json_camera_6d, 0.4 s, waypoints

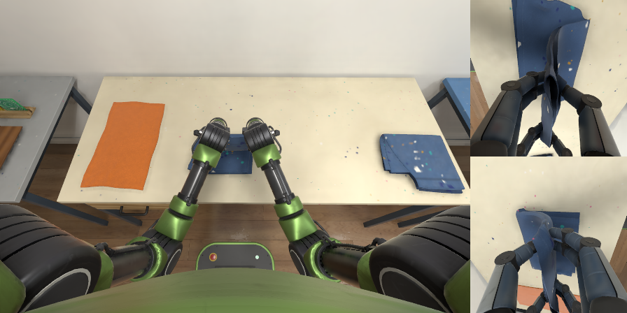R 71 -56 881, 0 29 96, 0 96 -29, 2, tips 0 -10 143, 12 9 145, -12 8 145. L -59 -56 881, 1 29 96, 1 -96 29, 0, tips 0 11 144, 12 -6 146, -12 -7 146. Base. Head 0 63. Camera 1724, 0 -45 -89
{"right": {"position": [0.071, -0.056, 0.881], "rotation": [1.000, 0.003, -0.003, -0.004, 0.957, -0.290], "gripper": 0.002, "thumb": [0.000, -0.010, 0.143], "index": [0.012, 0.009, 0.145], "middle": [-0.012, 0.008, 0.145]}, "left": {"position": [-0.059, -0.056, 0.881], "rotation": [-1.000, -0.005, 0.007, 0.007, -0.957, 0.289], "gripper": 0.000, "thumb": [0.000, 0.011, 0.144], "index": [0.012, -0.006, 0.146], "middle": [-0.012, -0.007, 0.146]}, "base": [0.000, 0.000, 0.000], "head": [0.001, 1.100]}

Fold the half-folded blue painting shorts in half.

{"right": {"position": [0.071, -0.053, 0.882], "rotation": [1.000, 0.004, -0.003, -0.004, 0.959, -0.284], "gripper": 0.000, "thumb": [0.000, 0.017, 0.127], "index": [0.012, -0.012, 0.134], "middle": [-0.012, -0.013, 0.134]}, "left": {"position": [-0.059, -0.053, 0.882], "rotation": [-1.000, -0.005, 0.007, 0.007, -0.959, 0.283], "gripper": 0.000, "thumb": [0.000, -0.017, 0.127], "index": [0.012, 0.018, 0.133], "middle": [-0.012, 0.016, 0.133]}, "base": [0.000, 0.000, 0.000], "head": [0.002, 1.100]}
